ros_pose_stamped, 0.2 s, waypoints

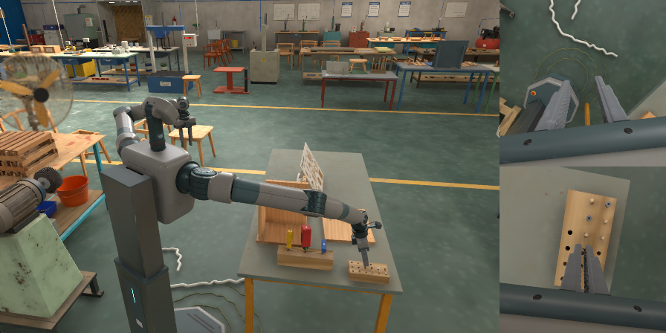R 607 -749 79, 13 -23 -97, -87 -50 0, 6. L 557 417 417, -1 0 -100, 96 -26 0, 42. Base. Camera -733 -1131 1220, 70 57 -44, 63 -78 -1
right_pose: {position: {x: 0.6071, y: -0.7491, z: 0.0789}, orientation: {x: 0.859, y: -0.495, z: 0.113, w: 0.068}}
right_gripper: {position: 0.0059}
left_pose: {position: {x: 0.5571, y: 0.4173, z: 0.4168}, orientation: {x: -0.795, y: -0.607, z: 0.002, w: 0.001}}
left_gripper: {position: 0.0417}
base: {forward: 0.0000, left: 0.0000, turn_left: 0.000}

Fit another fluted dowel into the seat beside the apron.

right_pose: {position: {x: 0.6145, y: -0.7231, z: 0.1234}, orientation: {x: 0.858, y: -0.496, z: 0.112, w: 0.067}}
right_gripper: {position: 0.0001}
left_pose: {position: {x: 0.5568, y: 0.4175, z: 0.4169}, orientation: {x: -0.795, y: -0.607, z: 0.002, w: 0.001}}
